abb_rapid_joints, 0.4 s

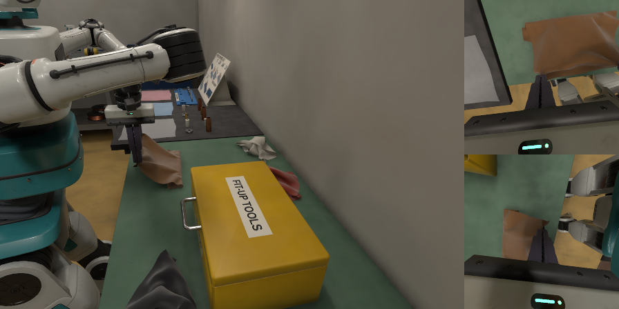R joints 101 7 -102 118 95 -75 31, 279 20 108, 0 0 -100, -98 20 0, 2. L joints 107 58 -112 136 -89 79 65, 311 214 113, 0 1 -100, -21 -98 -1, 2. Torso joints 362. Base. Camera 215 -765 511, 40 79 -46, 90 -43 3
T_ROB_R: MoveAbsJ [101.2,7.0,-102.4,117.9,94.9,-75.4,30.7], vmax, fine, tool0;
T_ROB_R: g_MoveTo 2.3;
T_ROB_L: MoveAbsJ [107.4,57.7,-112.3,136.4,-89.1,78.6,64.8], vmax, fine, tool0;
T_ROB_L: g_MoveTo 2.3;
Set_torso [361.7];
Set_base [0.0,0.0,0.0];

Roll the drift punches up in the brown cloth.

T_ROB_R: MoveAbsJ [96.7,4.3,-107.6,118.3,87.9,-71.8,35.0], vmax, fine, tool0;
T_ROB_R: g_MoveTo 0.0;
T_ROB_L: MoveAbsJ [101.9,57.8,-117.9,137.7,-99.2,73.7,67.8], vmax, fine, tool0;
T_ROB_L: g_MoveTo 2.6;
